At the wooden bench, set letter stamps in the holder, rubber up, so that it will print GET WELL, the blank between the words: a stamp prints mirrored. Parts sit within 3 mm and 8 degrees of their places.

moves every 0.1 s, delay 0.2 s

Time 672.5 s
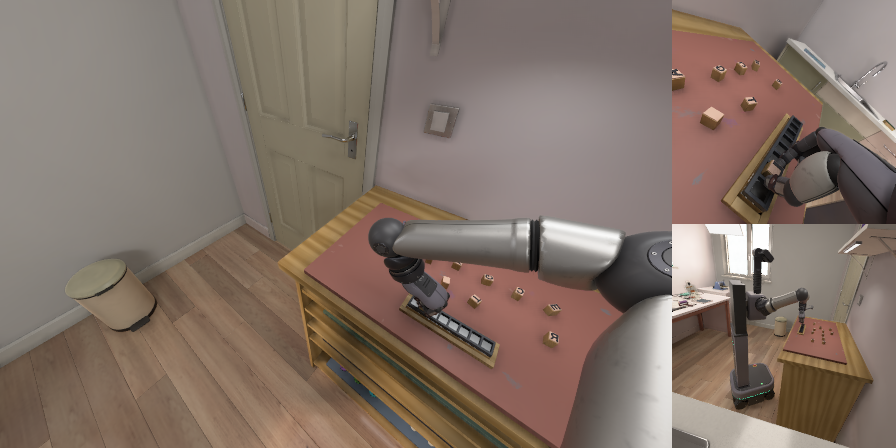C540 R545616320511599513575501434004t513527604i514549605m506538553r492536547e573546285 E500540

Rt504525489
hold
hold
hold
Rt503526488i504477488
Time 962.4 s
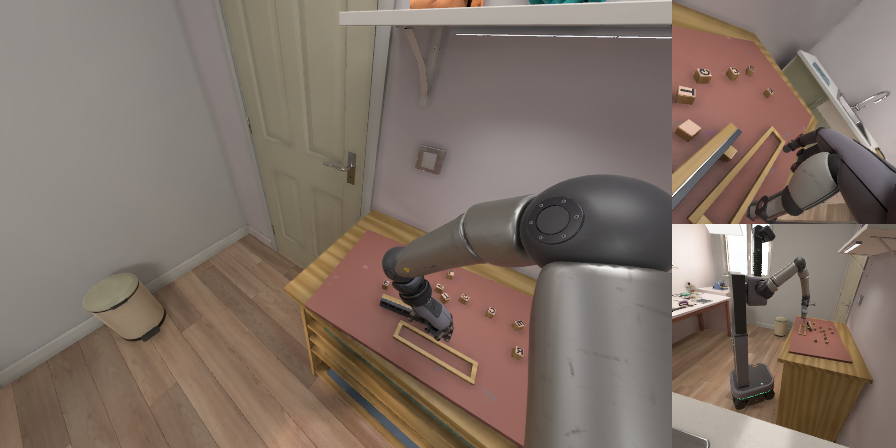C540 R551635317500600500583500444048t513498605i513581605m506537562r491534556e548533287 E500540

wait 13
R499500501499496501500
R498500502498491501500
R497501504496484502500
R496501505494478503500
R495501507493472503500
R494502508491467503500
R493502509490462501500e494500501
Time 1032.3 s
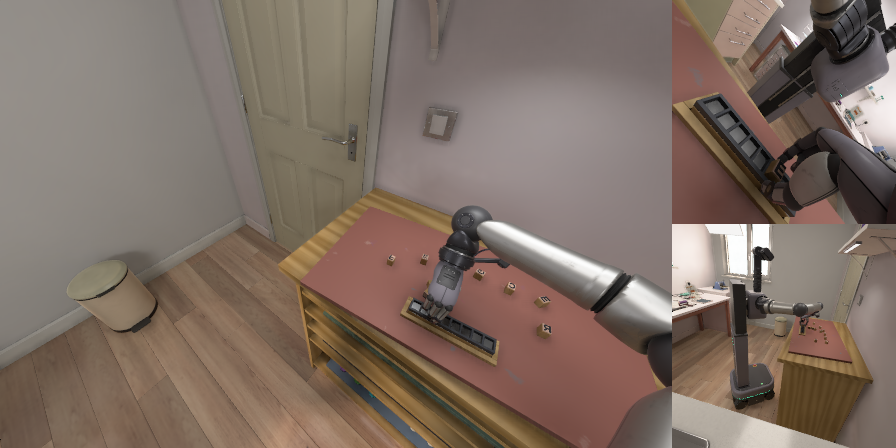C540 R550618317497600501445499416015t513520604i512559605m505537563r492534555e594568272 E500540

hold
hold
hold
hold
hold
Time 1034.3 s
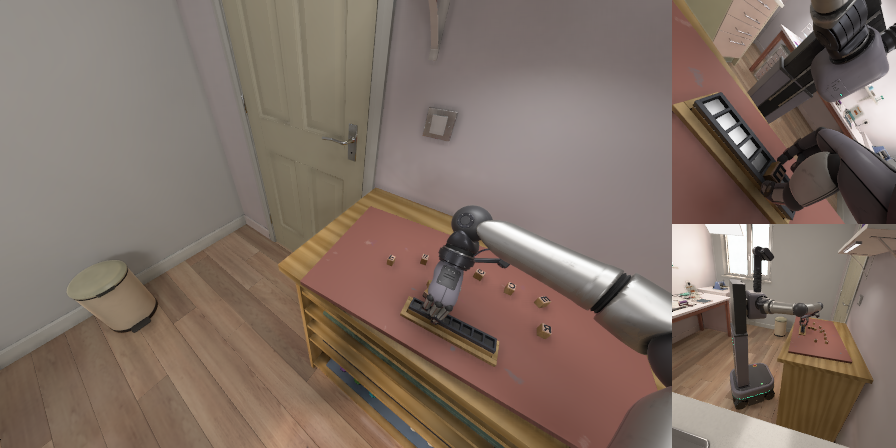C540 R550618317497600501445499416015t512520604i512559605m505537563r492534555e594568272 E500540

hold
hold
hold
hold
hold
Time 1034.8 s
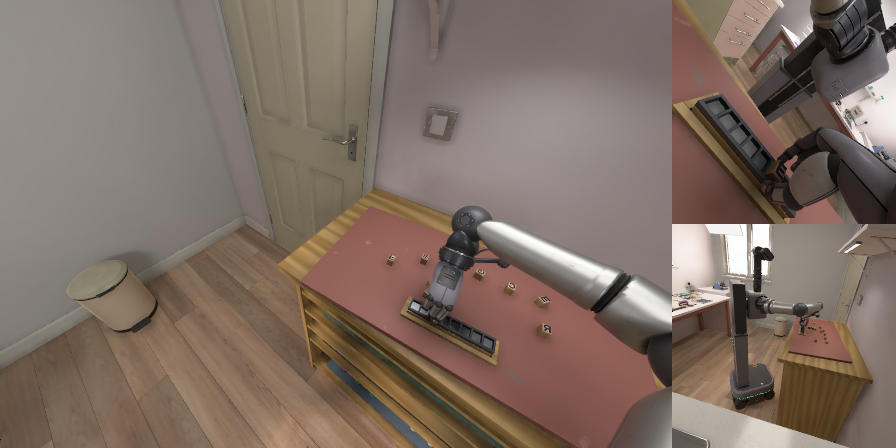C540 R550618317497600501445499416015t513520604i512559605m505537563r492534555e594568272 E500540

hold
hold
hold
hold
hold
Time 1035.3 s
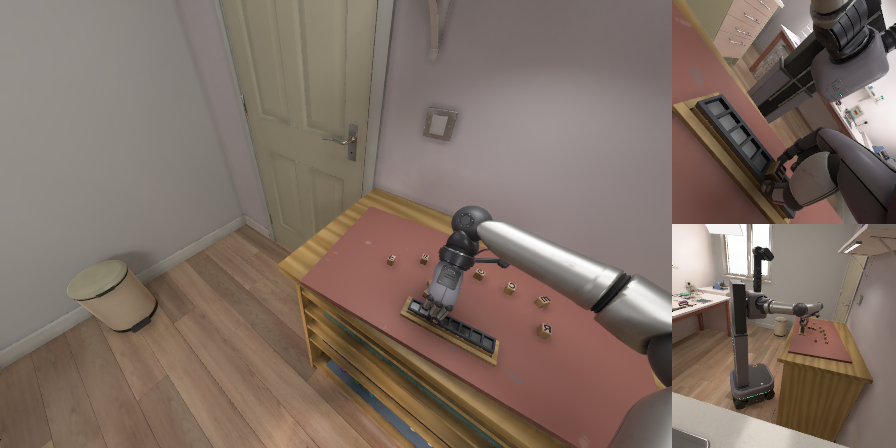C540 R550618317497600501445499416015t513520604i512559605m505537563r492534555e594568272 E500540

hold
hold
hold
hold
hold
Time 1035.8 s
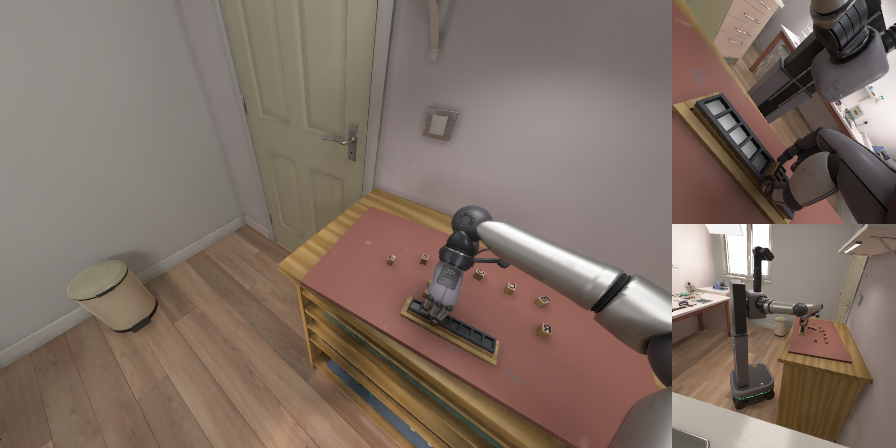C540 R550618317497600501445499416015t513520604i512559605m505537563r492534555e594568272 E500540

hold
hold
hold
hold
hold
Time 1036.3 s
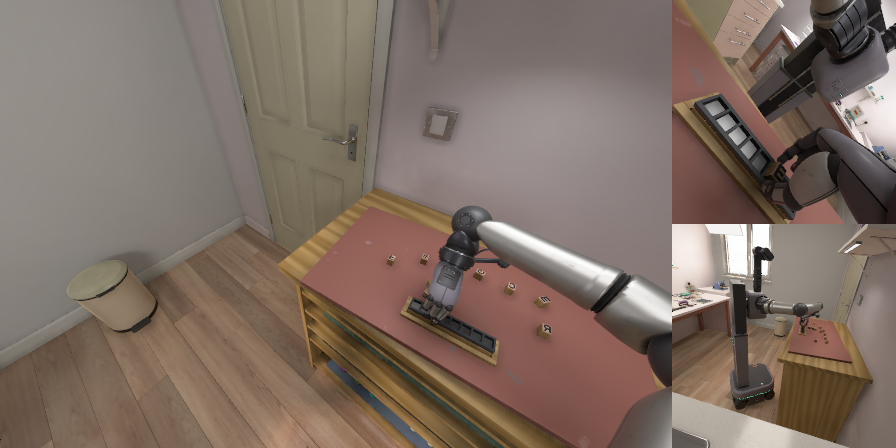C540 R550618317497600501445499416015t513520604i512559605m505537563r492534555e594568272 E500540

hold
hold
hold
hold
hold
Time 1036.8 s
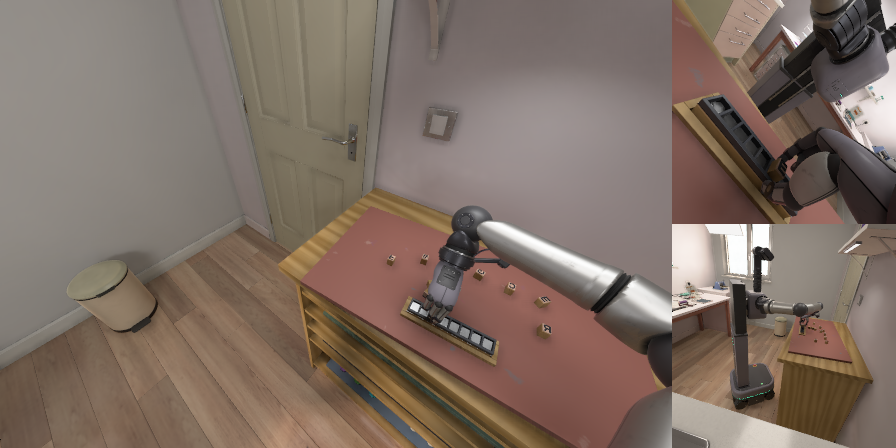C540 R550618317497600501445499416015t512520604i512559605m505537563r492534555e594568272 E500540

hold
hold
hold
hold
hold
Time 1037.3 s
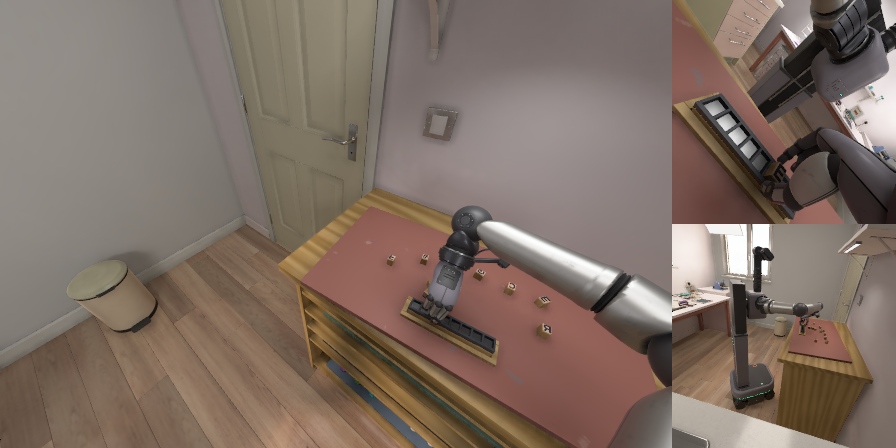C540 R550618317497600501445499416015t512520604i512559605m505537563r492534555e594568272 E500540

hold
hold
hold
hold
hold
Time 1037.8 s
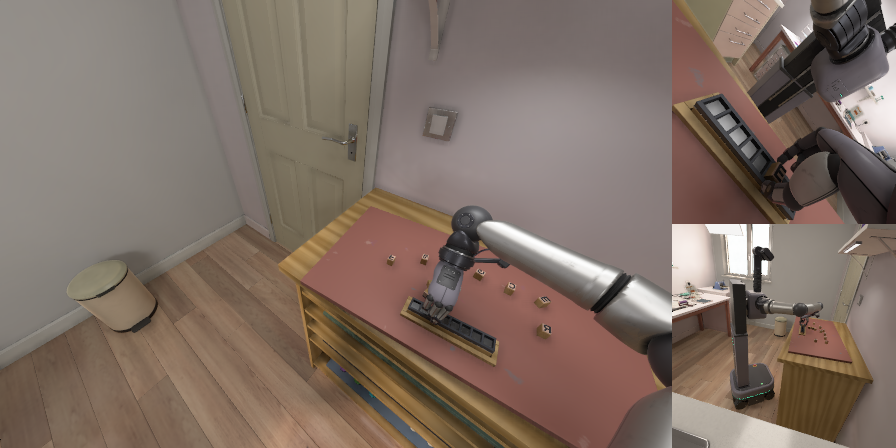C540 R550618317497600501445499416015t513520604i512559605m505537563r492534555e594568272 E500540

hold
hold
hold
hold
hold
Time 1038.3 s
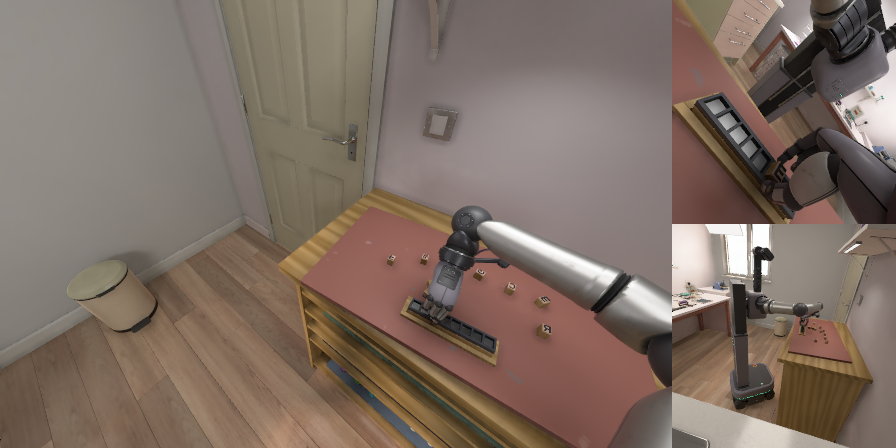C540 R550618317497600501445499416015t513520604i512559605m505537563r492534555e594568272 E500540

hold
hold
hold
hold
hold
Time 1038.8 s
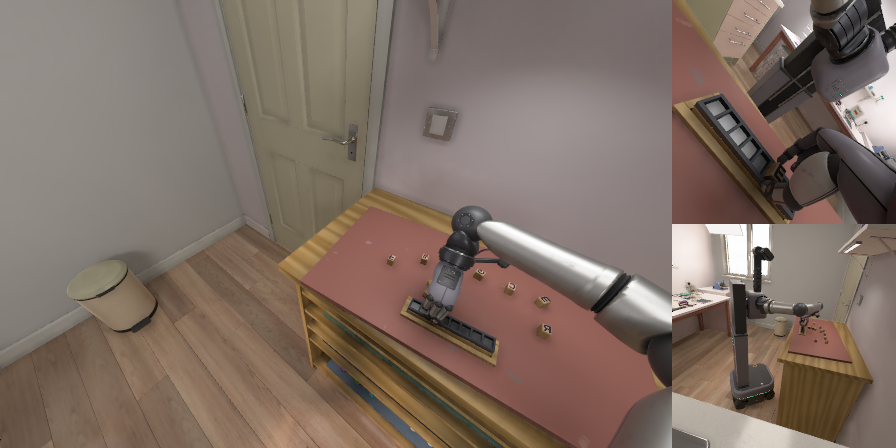C540 R550618317497600501445499416015t512520604i512559605m505537563r492534555e594568272 E500540

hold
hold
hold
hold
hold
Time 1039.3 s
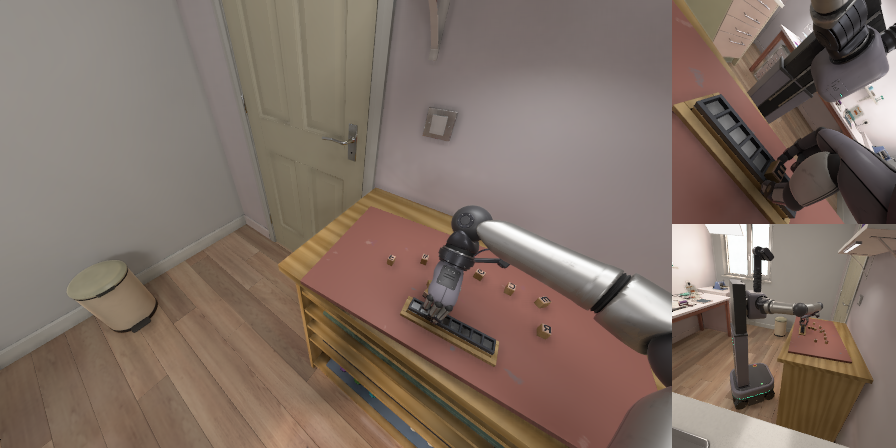C540 R550618317497600501445499416015t513520604i512559605m505537563r492534555e594568272 E500540

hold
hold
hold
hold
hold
